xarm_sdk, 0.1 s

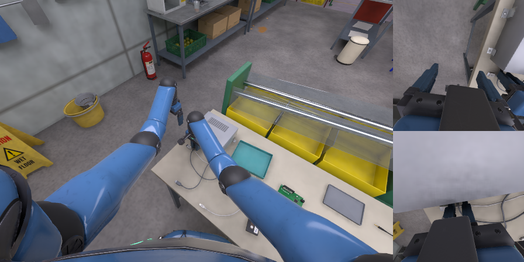R 575 79 827, 0 0 -100, -52 -85 0, 19. L 691 218 905, 0 0 -100, -51 -86 0, 94. Base. Camera 104 10 1606, 59 8 -80, 14 -99 0
right.set_servo_cartesian([574.9, 79.1, 827.0, 179.9, 0.1, -31.5])
right.set_gripper_position(173)
left.set_servo_cartesian([690.7, 218.0, 905.1, -180.0, 0.0, -31.0])
left.set_gripper_position(850)
base.move(0.0, 0.0, 0.0)

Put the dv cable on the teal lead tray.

right.set_servo_cartesian([560.6, 75.2, 839.5, 179.9, 0.1, -34.5])
right.set_gripper_position(471)
left.set_servo_cartesian([690.3, 217.9, 905.2, -180.0, 0.0, -31.0])
base.move(-0.2, 0.2, 0.0)
